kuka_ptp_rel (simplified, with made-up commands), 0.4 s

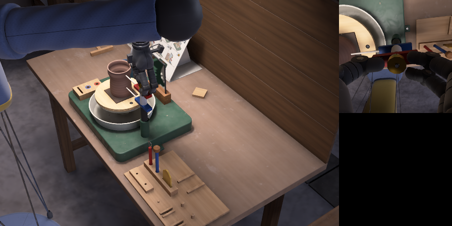R joints 107 44 -119 126 -69 0 -92, 603 -219 1042, 0 1 -100, -15 -99 -1, 34, tips 0 -29 158, 15 27 160, -15 28 160. Torso joints 843. Base. Camera -58 -1430 2106, 41 64 -65, 84 -54 0

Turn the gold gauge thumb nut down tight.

PTP_REL {A1 1.49, A2 -0.53, A3 -2.15, A4 0.28, A5 1.56, A6 0.10, A7 -41.74}
